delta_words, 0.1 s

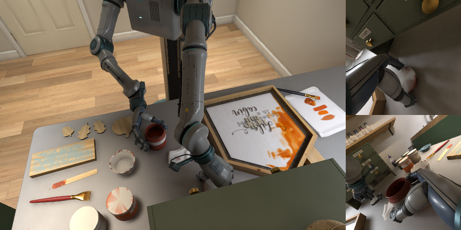R -89 622 415, 78 26 -57, -59 -1 -81, 88, tips 15 -3 122, 21 99 120, 4 100 123, -12 100 119, -28 98 100. L 100 659 238, 0 100 1, -78 0 63, 84, tips 15 2 122, 24 -97 121, 6 -97 123, -8 -31 78, -18 -32 71. Camera 673, -3 77 63, 100 4 0

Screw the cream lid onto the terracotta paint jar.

R right 1 near 1 close 15t500503500i500481503m500495500r500495500l500496502 L down 2 away 1 tipaway 0 close 7t500496500i500504501m500505500r500500500l500500501
